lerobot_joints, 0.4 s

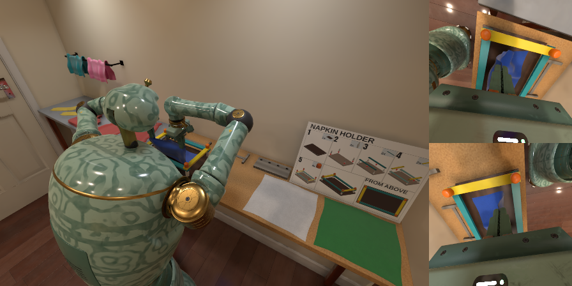R joints 129 3 -90 101 140 -106 40, 427 59 155, 8 0 -100, -100 -1 -8, 2. L joints 117 65 -79 131 146 -125 22, 428 263 145, 9 0 -100, 100 2 9, 2. Torso joints 173. Base. Camera -130 -466 687, 70 43 -57, 52 -85 0
{"right_j1.pos": 128.9, "right_j2.pos": 3.4, "right_j3.pos": -90.3, "right_j4.pos": 100.5, "right_j5.pos": 140.4, "right_j6.pos": -105.8, "right_j7.pos": 39.5, "right_grip.pos": 2, "left_j1.pos": 117.4, "left_j2.pos": 64.8, "left_j3.pos": -79.2, "left_j4.pos": 130.6, "left_j5.pos": 146.1, "left_j6.pos": -125.1, "left_j7.pos": 22.2, "left_grip.pos": 2, "t1.pos": 173.0, "forward.pos": 0.0, "left.pos": 0.0, "turn_left.pos": 0.0}

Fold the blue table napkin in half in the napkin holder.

{"right_j1.pos": 127.2, "right_j2.pos": 3.3, "right_j3.pos": -91.2, "right_j4.pos": 102.7, "right_j5.pos": 139.2, "right_j6.pos": -104.0, "right_j7.pos": 40.6, "right_grip.pos": 3, "left_j1.pos": 115.0, "left_j2.pos": 66.2, "left_j3.pos": -79.8, "left_j4.pos": 133.3, "left_j5.pos": 144.1, "left_j6.pos": -123.5, "left_j7.pos": 22.3, "left_grip.pos": 0, "t1.pos": 172.9, "forward.pos": 0.0, "left.pos": 0.0, "turn_left.pos": 0.0}
